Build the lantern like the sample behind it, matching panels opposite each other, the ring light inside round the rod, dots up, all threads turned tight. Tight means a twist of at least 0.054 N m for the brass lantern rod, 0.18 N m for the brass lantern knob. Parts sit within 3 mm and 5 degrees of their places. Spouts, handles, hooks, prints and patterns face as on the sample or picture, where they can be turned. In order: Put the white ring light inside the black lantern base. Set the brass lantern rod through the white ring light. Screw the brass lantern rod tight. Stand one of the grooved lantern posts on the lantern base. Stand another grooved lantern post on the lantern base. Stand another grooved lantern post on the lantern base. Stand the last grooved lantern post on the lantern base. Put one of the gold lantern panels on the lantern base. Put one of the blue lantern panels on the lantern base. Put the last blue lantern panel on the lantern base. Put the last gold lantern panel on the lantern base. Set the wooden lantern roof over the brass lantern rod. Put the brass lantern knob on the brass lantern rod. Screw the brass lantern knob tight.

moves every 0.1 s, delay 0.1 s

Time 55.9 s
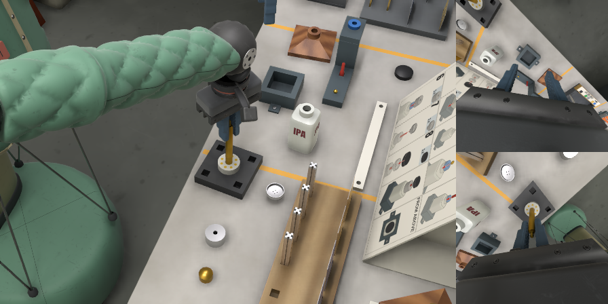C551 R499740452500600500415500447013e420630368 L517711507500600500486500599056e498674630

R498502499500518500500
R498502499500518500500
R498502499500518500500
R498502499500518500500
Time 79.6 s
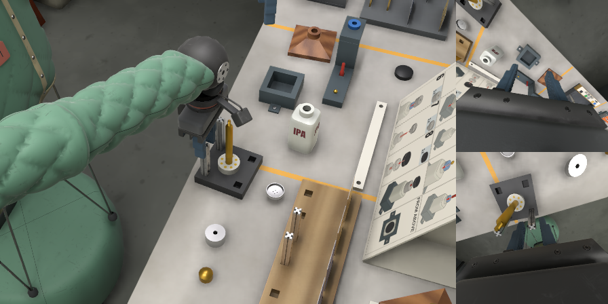C551 R488741447500600500459500409030e415643353 L517711506500600500486500599056e498674630

R501456494e488491498
R503455489e487492496
R506467482e489499494
R511480475500499500500e492506491
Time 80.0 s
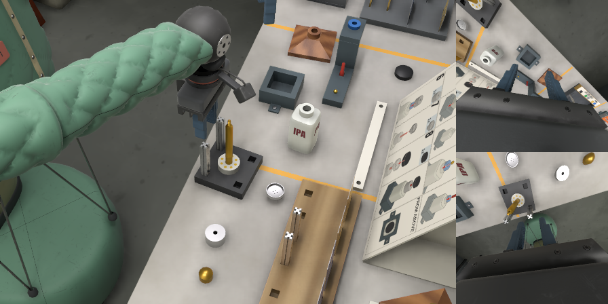C551 R490724443500600500458500409030e407639351 L517711507500600500486500599056e498673630

R517496467500498500500e497513489
R523507464500498500500e503517490
R530513465500498500500e510519493
R534514469500498500500e516518497
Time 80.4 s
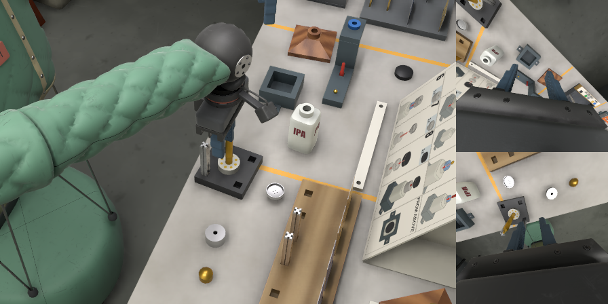C551 R500725428500600500461500408030e406644347 L517711506500600500486500599056e498674630

R538514472500497499500e521517501
R540514475
R539514478499498500500
R538515479499498500500
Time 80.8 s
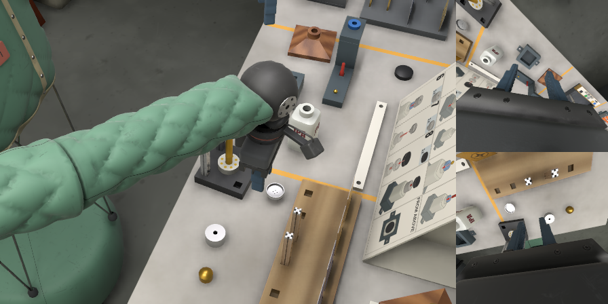C551 R518732416499600500465500406030e414651347 L517711506500600500486500599056e498673630

R532516483500498499500
R524517486
R513519492e517512506
R504519498
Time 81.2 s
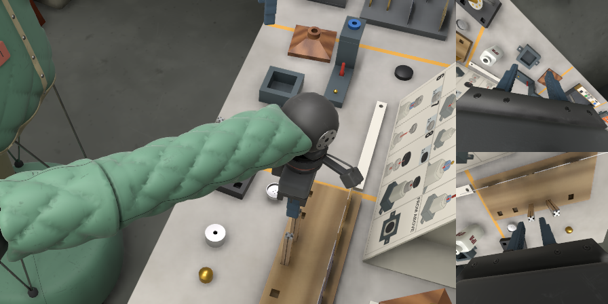C551 R529741410500600501466501406030e421656349 L517711506500600500486500599056e498673630

R500516500
R499512500
R499506500
R499501500
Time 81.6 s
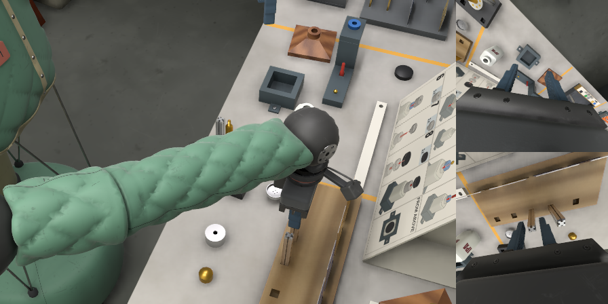C551 R529747410500600500466500406030e422659349 L517711506500600500486500599056e498673630

hold
hold
R499498500500499500470
hold
R499499500500500500500
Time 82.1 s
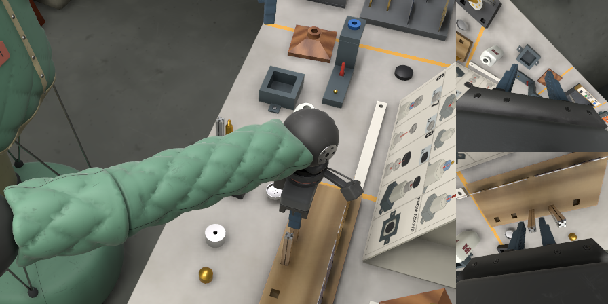C551 R529747410500600500467500406017e422659349 L517711506500600500486500599056e498673630

hold
hold
hold
R498493500
R498486500
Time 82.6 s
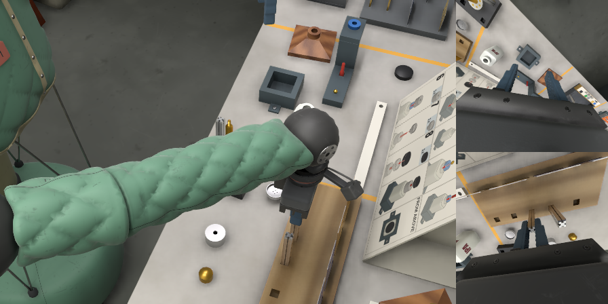C551 R529746410500600500467500406013e422659349 L517711506500600500486500599056e498673630

R498475502
R496468507
R491471519500501500500
R486478532500502500500e507486514
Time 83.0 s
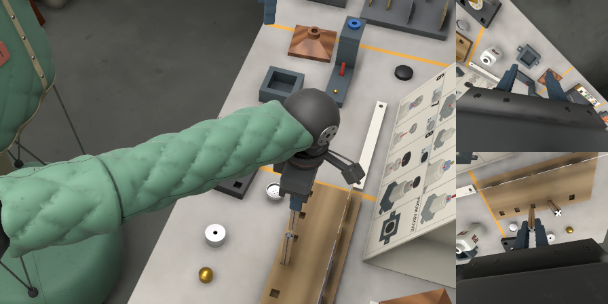C551 R527735414500600500466501406013e420654350 L517711506500600500486500599056e498673630

R482485541500503500500
R480492545500503500500
R480497548500503500500
R480501547500503500500
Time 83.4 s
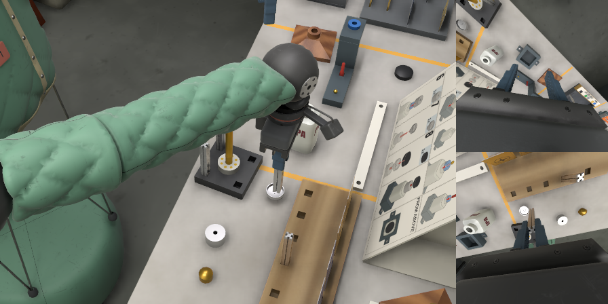C551 R521731431500600500463500407013e422648354 L517711507500600500486500599056e498674630

R480505545500502500500e517493520
R481507542501502500500e518494520
R483512536501502500500
R487517526
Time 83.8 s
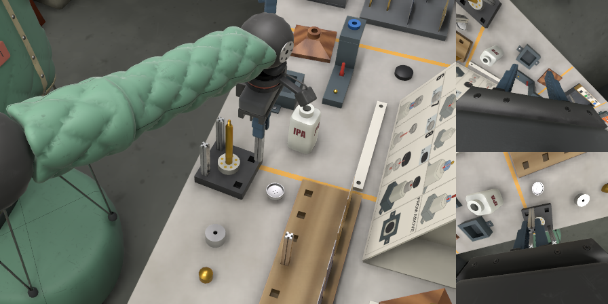C551 R513734451500600500459500409013e427643362 L517711507500600500486500599056e498674630

R493517513500501500500
R497512504
R498506500
hold
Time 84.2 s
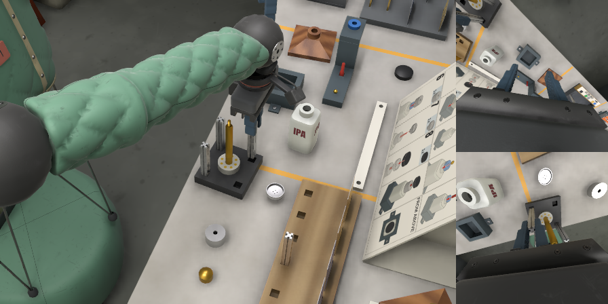C551 R511741456500600500458500409013e431644366 L517712506500600500486500599056e498673630

hold
hold
hold
hold
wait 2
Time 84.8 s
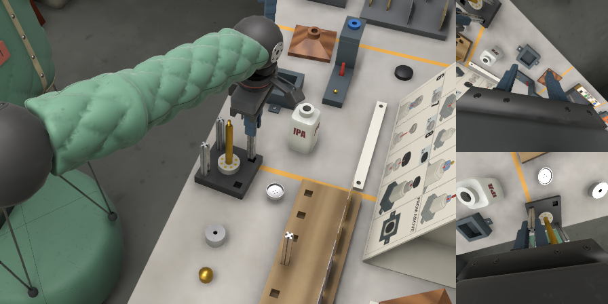C551 R510741456500600500458500409013e431644366 L517711507500600500486500599056e498673630

hold
R500499499
R500500499
R500502500
R500503500
R500503499
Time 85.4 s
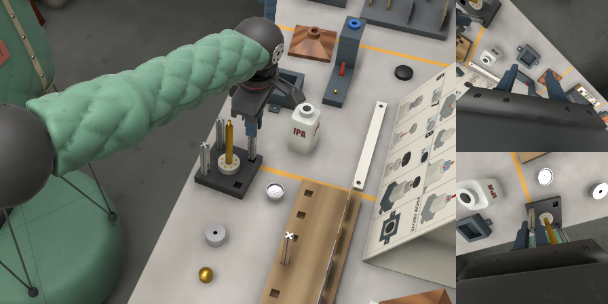C551 R511742456500600500458500409013e432645366 L517711507500600500486500599056e498673630

R499503499
R498503500
R499503500
R499504499
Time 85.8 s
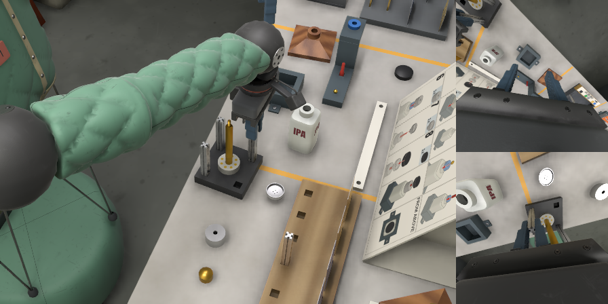C551 R511744456500600500458500409013e433646366 L517711506500600500486500599056e498673630

R499504499
R499503499
R499502500
R499502500
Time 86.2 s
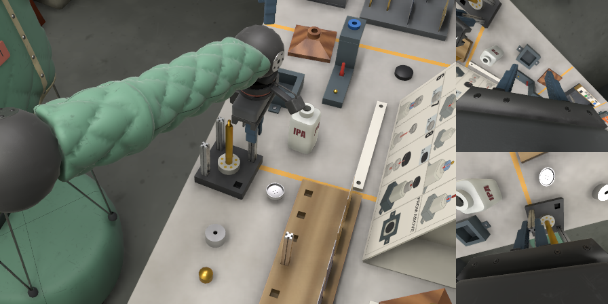C551 R511746456500600500458500409013e433647366 L517711507500600500486500599056e498673630

hold
hold
R499499499501500500517
hold
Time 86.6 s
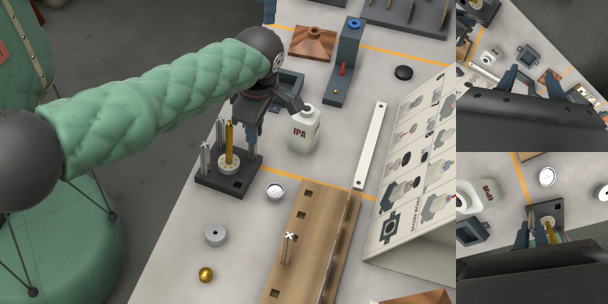C551 R511747456500600500458500409013e434647366 L517711507500600500486500599056e498673630

hold
R498499500
hold
hold
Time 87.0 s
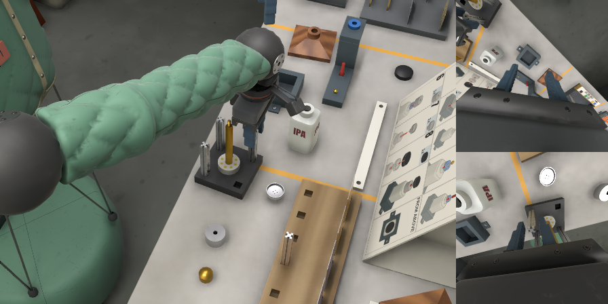C551 R511747456500600500458500409030e433647365 L517711507500600500486500599056e498673630

hold
hold
hold
hold
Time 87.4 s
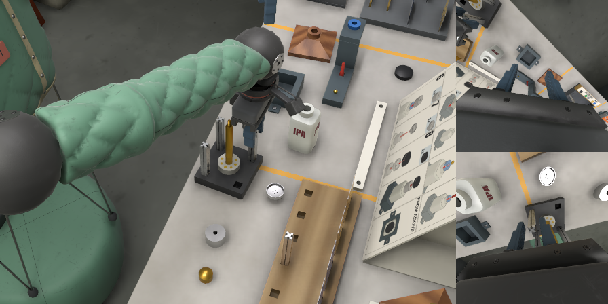C551 R511747456500600500458500409030e433647365 L517711507500600500486500599056e498673630

hold
hold
hold
R499492499
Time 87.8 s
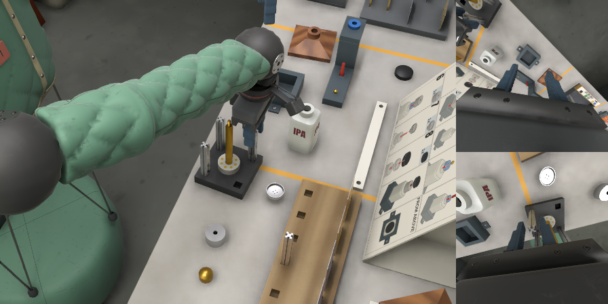C551 R511747456500600500458500409030e433647365 L517711507500600500486500599056e498673630

R499484499
R500475494
R502470486e491494497
R506472471500498500500
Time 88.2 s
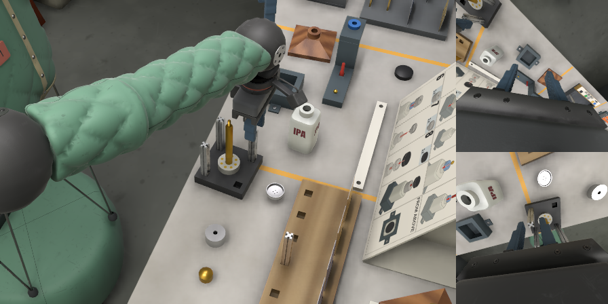C551 R512737453500600500458500409030e429644364 L517711507500600500486500599056e498673630

R509480457
R511489449500498500500
R512494447500497500500
R512498447499497500500e490513483
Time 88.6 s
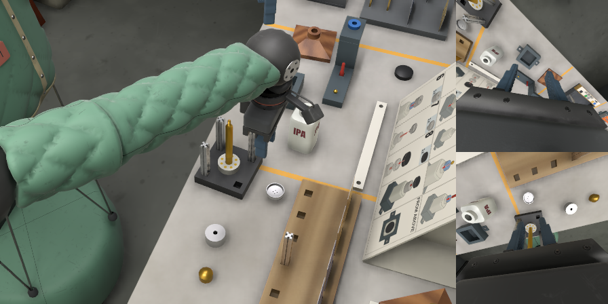C551 R516732435500600501461501408030e423646357 L517711506500600500486500599056e498674630

R512500447499498500500e491513485
R512501448500498499500e493516485
R512505449500497499500e494518485
R510511453
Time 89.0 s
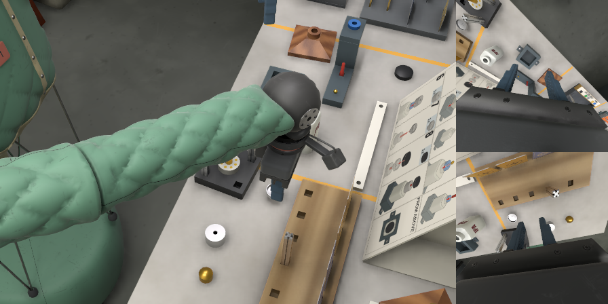C551 R522732412500600501465501406030e416651348 L517711507500600500486500599056e498674630

R508516461499498500500
R505519476
R502522491
R500520498
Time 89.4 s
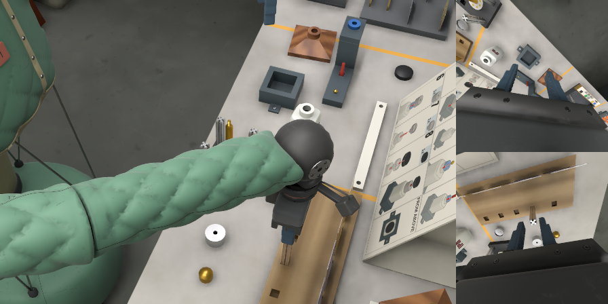C551 R525742398500600500467500405030e414659343 L517711506500600500486500599056e498673630

R499515500
R498508501
hold
hold
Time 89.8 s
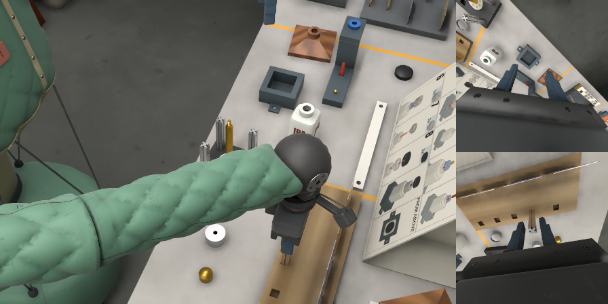C551 R525747398500600500467500406030e414661342 L517711506500600500486500599056e498673630

R499498500
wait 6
R499498500500501500470
hold
R499499500
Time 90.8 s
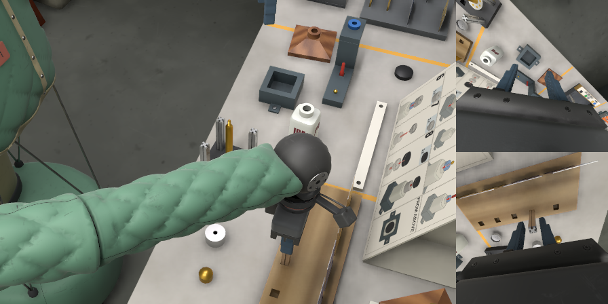C551 R525747398500600500466500406017e415661342 L517711506500600500486500599056e498673630

hold
hold
R499493500e506499504
R499486500e504495505
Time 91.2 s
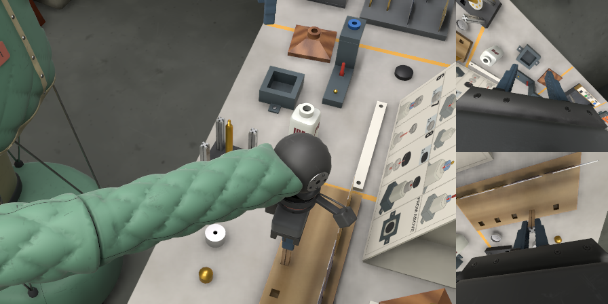C551 R525746398500600500466500406013e414660342 L517711506500600500486500599056e498673630

R498476502
R496469506500501500500
R490469518
R484477530500501500500
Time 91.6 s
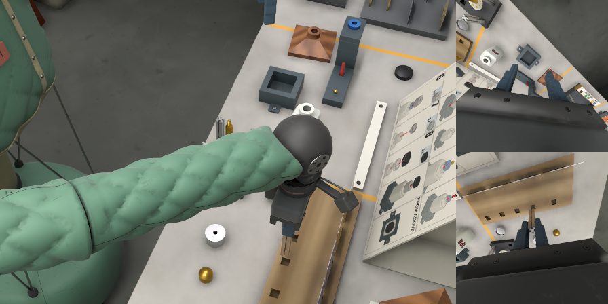C551 R523735401500600500465500406013e412655344 L517711506500600500486500599056e498673630

R480485539500502500500
R478492542500503500500e508488512
R477497544e510489513
R476500544501502500500e512492513
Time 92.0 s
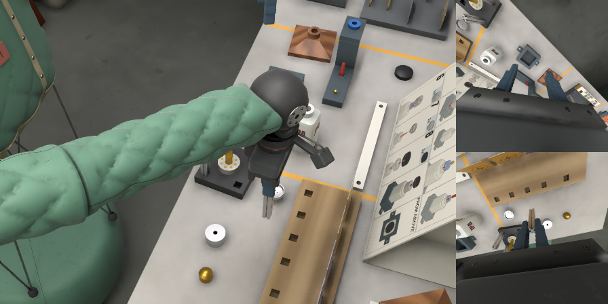C551 R514731419501600499463500407013e413649348 L517711506500600500486500599056e498674630

R477505543501503500500
R478508540
R482513532500501500500
R487517523500501500500
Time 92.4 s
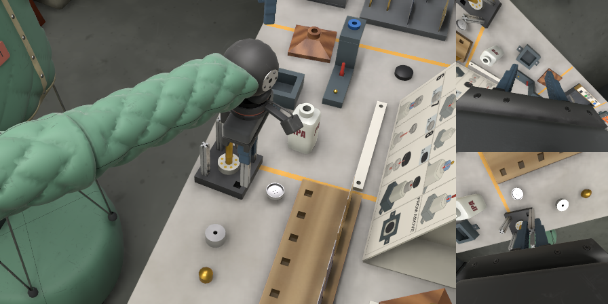C551 R505735437501600499460500409013e417646353 L517711506500600500486500599056e498673630

R493516512
R496512504
R498505500
hold
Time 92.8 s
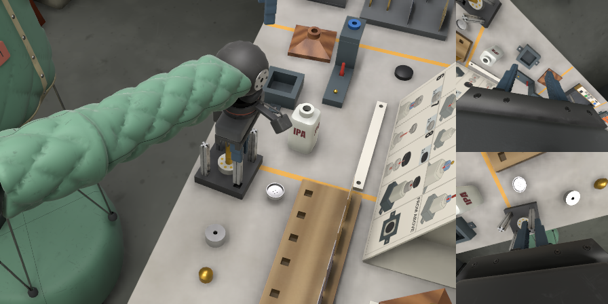C551 R504741440500600500459500409013e419647353 L517711506500600500486500599056e498674630

hold
hold
hold
hold
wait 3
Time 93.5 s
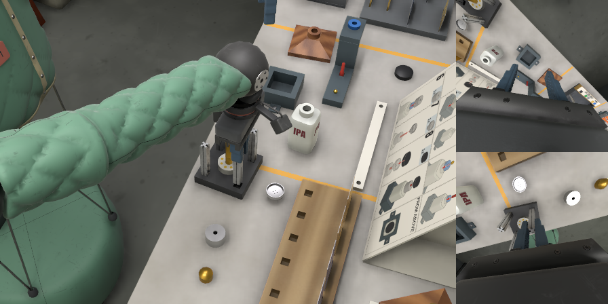C551 R504741440500600500459500409013e420647353 L517711507500600500486500599056e498674630

hold
hold
R499499499
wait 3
R499500499
R499501499
R499502499
R499503499
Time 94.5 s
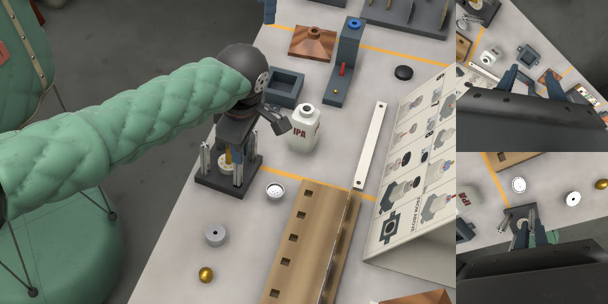C551 R504741440500600500459500409013e420647353 L517711506500600500486500599056e498673630

R498504499
R498503500
R499503500e506503503
R499504499
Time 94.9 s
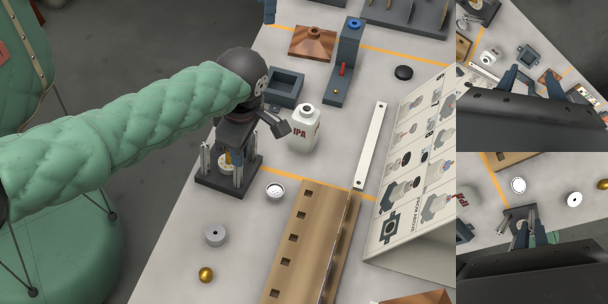C551 R504744440501600500459500409013e420648353 L517711506500600500486500599056e498674630

R499503499
R499503499
R499503499
R498503499
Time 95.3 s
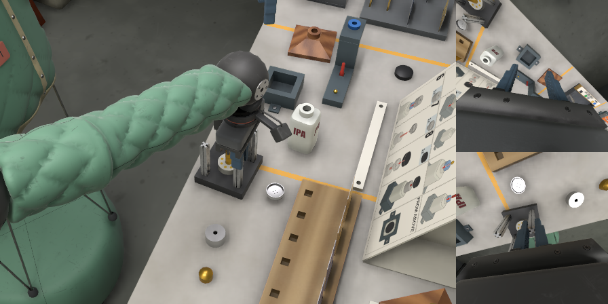C551 R504746440500600500459500409013e421649353 L517711507500600500486500599056e498674630

R498502499
hold
hold
R499500500500500501517
hold
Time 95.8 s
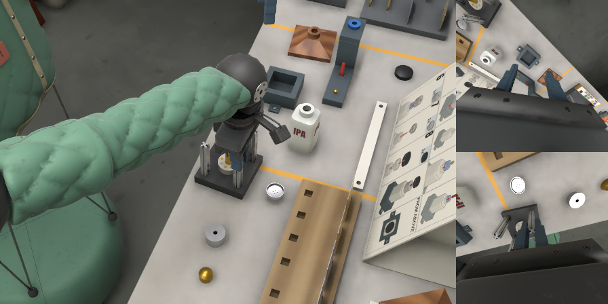C551 R504747440501600500459500409013e421649353 L517711507500600500486500599056e498674630

hold
hold
hold
hold
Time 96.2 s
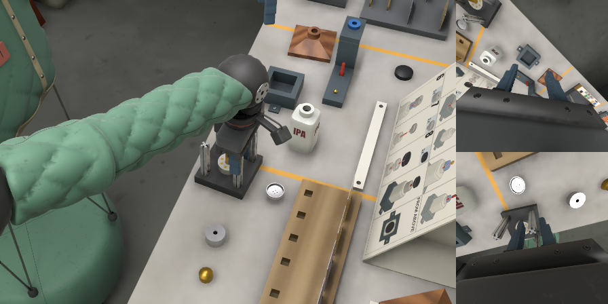C551 R504747440500600500459500409030e421649353 L517711506500600500486500599056e498674630

hold
R499498499
R499495499
R499489499
R500481499500499499500
